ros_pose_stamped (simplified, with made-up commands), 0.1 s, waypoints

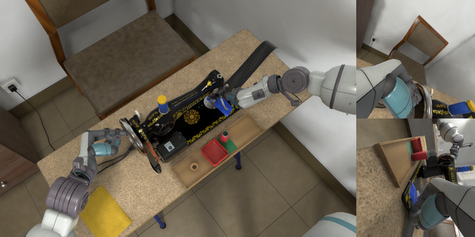R 667 -406 789, 70 1 -71, 2 100 3, 0, tips 21 46 153, 24 70 155, 9 55 92. L 714 29 948, -2 -92 -38, -95 -10 30, 0, tips 30 -54 100, 28 -47 148, 8 -54 93. Base. Camera 324 61 1800, 35 -21 -91, -59 -81 -3
right_pose: {position: {x: 0.6667, y: -0.4064, z: 0.7894}, orientation: {x: 0.016, y: 0.925, z: 0.010, w: 0.380}}
right_gripper: {position: 0.0000}
right_thumb: {thumb_x: 0.0215, thumb_y: 0.0461, thumb_z: 0.1530}
right_index: {index_x: 0.0242, index_y: 0.0704, index_z: 0.1552}
right_middle: {middle_x: 0.0086, middle_y: 0.0546, middle_z: 0.0925}
left_pose: {position: {x: 0.7139, y: 0.0293, z: 0.9476}, orientation: {x: 0.671, y: -0.491, z: 0.319, w: 0.456}}
left_gripper: {position: 0.0000}
left_thumb: {thumb_x: 0.0296, thumb_y: -0.0541, thumb_z: 0.0999}
left_index: {index_x: 0.0282, index_y: -0.0473, index_z: 0.1479}
left_middle: {middle_x: 0.0082, middle_y: -0.0544, middle_z: 0.0931}
base: {forward: 0.0000, left: 0.0000, turn_left: 0.000}

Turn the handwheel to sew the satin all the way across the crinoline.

right_pose: {position: {x: 0.6664, y: -0.4077, z: 0.7872}, orientation: {x: 0.015, y: 0.926, z: 0.009, w: 0.378}}
right_gripper: {position: 0.0003}
right_thumb: {thumb_x: 0.0216, thumb_y: 0.0466, thumb_z: 0.1530}
right_index: {index_x: 0.0242, index_y: 0.0703, index_z: 0.1545}
right_middle: {middle_x: 0.0086, middle_y: 0.0546, middle_z: 0.0926}
left_pose: {position: {x: 0.7330, y: 0.0221, z: 0.9248}, orientation: {x: 0.670, y: -0.490, z: 0.323, w: 0.455}}
left_thumb: {thumb_x: 0.0297, thumb_y: -0.0546, thumb_z: 0.0994}
left_index: {index_x: 0.0272, index_y: -0.0515, index_z: 0.1501}
left_middle: {middle_x: 0.0081, middle_y: -0.0543, middle_z: 0.0929}
base: {forward: -0.0002, left: 0.0003, turn_left: 0.001}
